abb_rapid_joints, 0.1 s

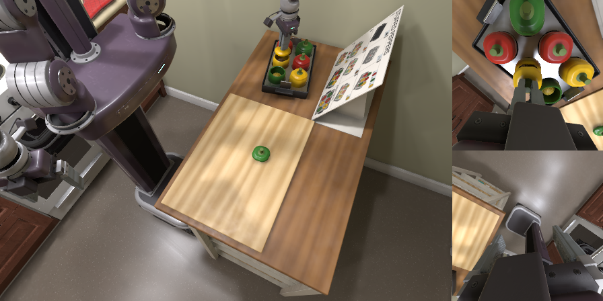R joints 61 -19 32 134 0 33 -13, 157 -360 316, 1 -1 -100, -74 -67 0, 94. L joints 46 57 12 76 0 34 -2, 391 531 130, 0 0 -100, 70 -71 0, 12. Torso joints 887. Base. Camera 628 -365 846, -27 42 -86, 89 45 -6
T_ROB_R: MoveAbsJ [60.8,-18.9,32.0,133.7,0.2,32.7,-13.1], vmax, fine, tool0;
T_ROB_R: g_MoveTo 94.0;
T_ROB_L: MoveAbsJ [46.0,57.5,11.9,76.5,0.0,34.2,-1.5], vmax, fine, tool0;
T_ROB_L: g_MoveTo 12.2;
Set_torso [886.7];
Set_base [0.0,0.0,0.0];

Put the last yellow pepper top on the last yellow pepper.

T_ROB_L: MoveAbsJ [45.9,60.0,12.4,75.0,0.0,32.7,-1.4], vmax, fine, tool0;
T_ROB_L: g_MoveTo 9.3;
Set_base [0.1,0.0,0.0];
